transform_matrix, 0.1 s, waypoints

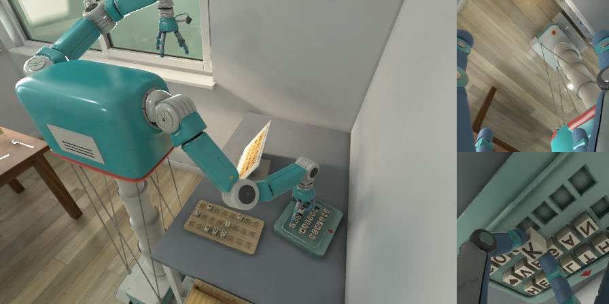R 204 -703 68, -5 -13 -99, -24 -96 14, 19, tips 0 -16 123, 93 0 111, 0 16 124, -93 0 111. L 419 -16 568, 0 0 -100, 0 -100 0, 126, tips 0 73 123, 73 0 123, 0 -73 123, -73 0 123. Base. Camera -476 -656 894, 70 30 -65, 39 -92 0
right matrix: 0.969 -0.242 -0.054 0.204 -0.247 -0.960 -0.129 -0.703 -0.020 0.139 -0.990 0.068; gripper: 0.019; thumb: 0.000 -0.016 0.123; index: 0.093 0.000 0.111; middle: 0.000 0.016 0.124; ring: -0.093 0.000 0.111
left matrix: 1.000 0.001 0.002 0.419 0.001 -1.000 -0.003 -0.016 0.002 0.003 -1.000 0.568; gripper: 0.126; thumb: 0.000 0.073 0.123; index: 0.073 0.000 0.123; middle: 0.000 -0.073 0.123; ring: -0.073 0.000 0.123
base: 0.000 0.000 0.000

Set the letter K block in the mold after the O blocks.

right matrix: 0.967 -0.249 -0.054 0.204 -0.254 -0.958 -0.132 -0.702 -0.019 0.142 -0.990 0.055; gripper: 0.005; index: 0.093 0.000 0.110; middle: 0.000 0.014 0.123; ring: -0.093 0.000 0.110
left matrix: 1.000 0.001 -0.001 0.419 0.001 -1.000 -0.003 -0.016 -0.001 0.003 -1.000 0.568
